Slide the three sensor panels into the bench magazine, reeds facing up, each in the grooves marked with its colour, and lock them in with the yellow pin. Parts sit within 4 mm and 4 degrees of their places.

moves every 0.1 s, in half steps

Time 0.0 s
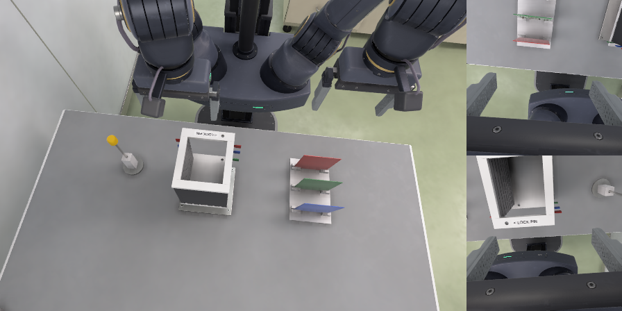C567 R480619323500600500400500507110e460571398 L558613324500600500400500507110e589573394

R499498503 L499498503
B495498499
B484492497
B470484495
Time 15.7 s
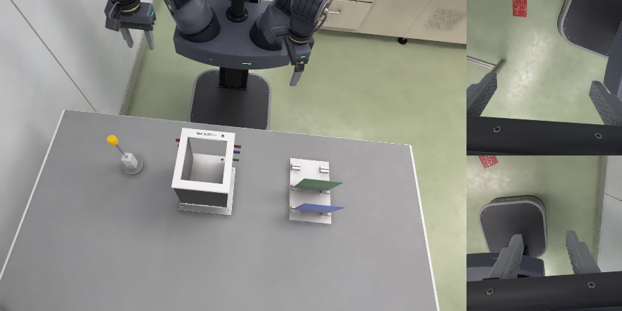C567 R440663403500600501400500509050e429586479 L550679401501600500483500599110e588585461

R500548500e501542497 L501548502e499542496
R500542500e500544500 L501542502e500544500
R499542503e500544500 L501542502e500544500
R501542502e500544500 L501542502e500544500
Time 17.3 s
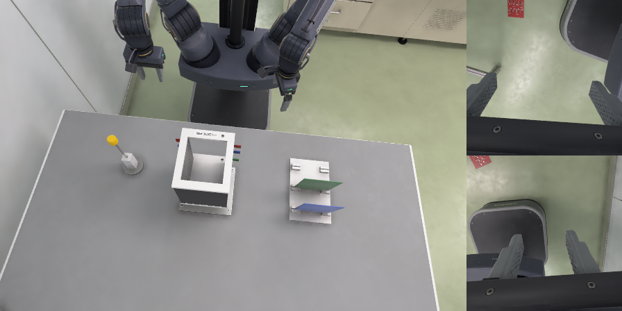C567 R440699403500600500400500509050e430622479 L550716402501600500483500599110e588621461

R501542502e500542500 L500544500e499542498
R499542503e500542500 L502544499e499542498
R500542500e500544500 L501542502e500544500
R500540500e500544500 L499538503e501544504
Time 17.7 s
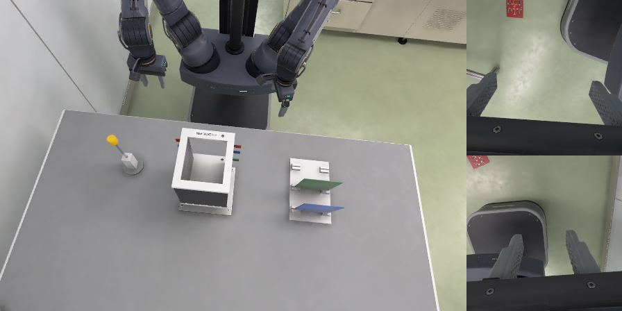C567 R440708403500600500400500509050e430631479 L550725401501600500483500599110e588630460

R501542502e500544500 L501542502e501544502
R501542502e500544500 L501542502e500544500
R501544502e500544500 L501544502e500544500
R501544502e500542500 L500544500e499542498
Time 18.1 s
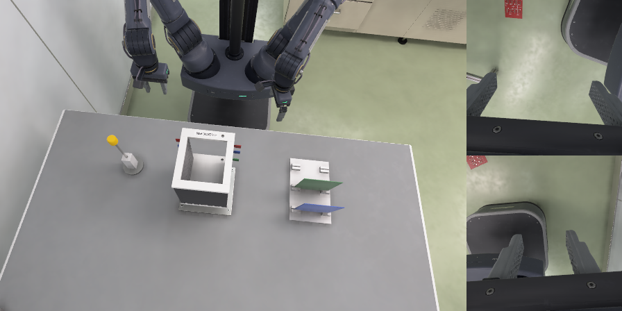C567 R440717403500600500400500509050e430640479 L550734401501600500483500599110e588639461

R501542502e500542500 L501542502e500542500
R501540502e500542500 L501540502e500542500
R501540502e500542500 L501540502e501542502
R500540500e500542500 L500542500e500542500
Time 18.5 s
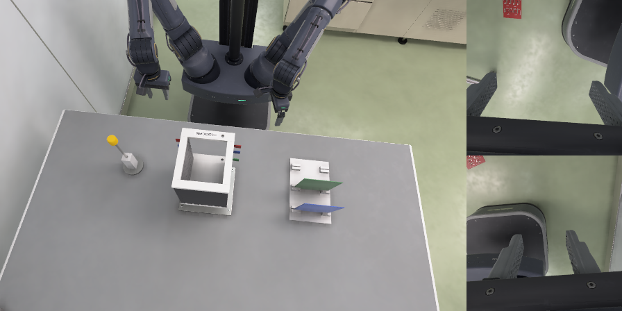C567 R440726403500600500400500509050e430649479 L550743401501600500483500599110e588648460

R500540500e500544500 L501540502e500544500
R501540502e500544500 L501540502e500544500
R501540502e501544502 L500540500e500542500
R499542503e500544500 L500544500e500544500
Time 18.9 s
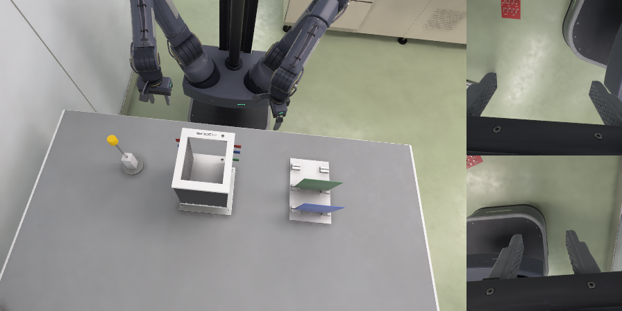C567 R440735403500600500400500509050e430658479 L550751401501600500483500599110e588657461

R500544500e500544500 L501544502e500544500
R501542502e500544500 L501542502e500544500
R501540502e500544500 L501540502e501544502
R499536503e499544503 L500536500e501544504
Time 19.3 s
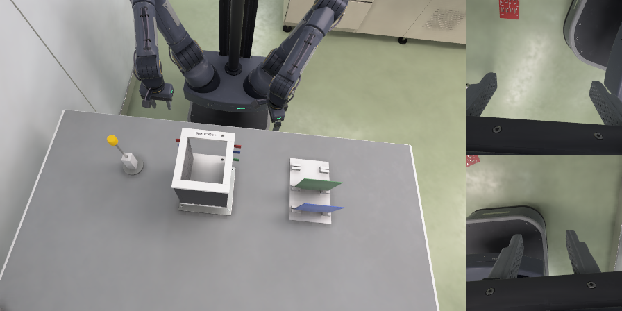C567 R440743404500600501400500509050e430667479 L551760402501600500483500599110e588666461

R500530500e499544503 L500530500e502544506
R500524500e498534501 L499524503e501534504
R501516502e498520501 L499516503e501520502
R501510502e500508500 L501510502e499508498
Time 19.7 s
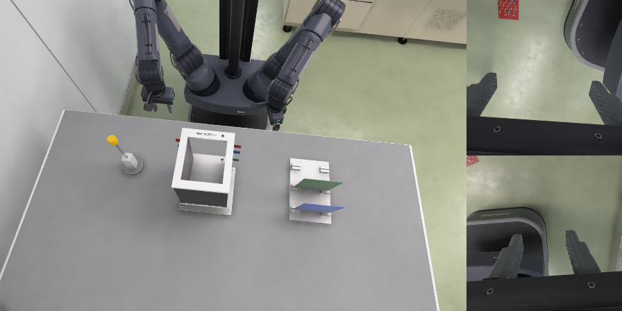C567 R440748403500600500400500509050e429674479 L550765402501600500483500599110e588673462

hold
hold
hold
R501502502 L500502500
R501512502e500512500 L500512500e500512500
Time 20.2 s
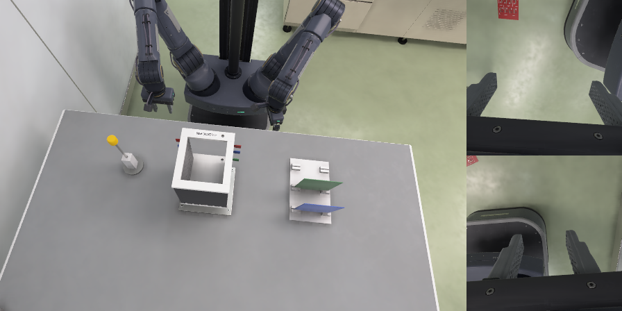C567 R440749403500600500400500509050e429674479 L550766401501600500483500599110e588673461

R501526502e500528500 L501526502e500528500
R501542502e500540500 L501542502e500540500
R500552500e501542497 L500552500e499542496
R500550500e501542497 L500552500e499542496
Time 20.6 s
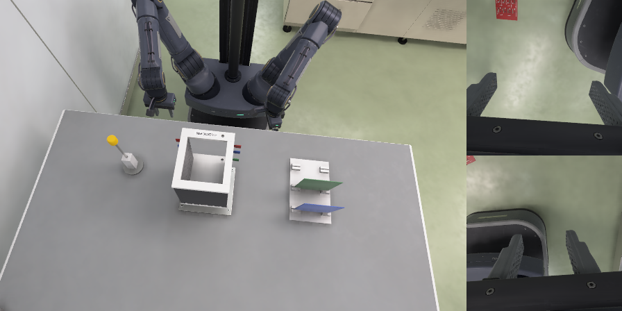C567 R440758404500600501400500509050e429681479 L550775401501600500483500599110e588680461

R500546500e502544499 L501548502e499544498
R501542502e500544500 L501542502e501544502
R501542502e500544500 L500540500e501542502
R503542501e500544500 L500542500e500544500
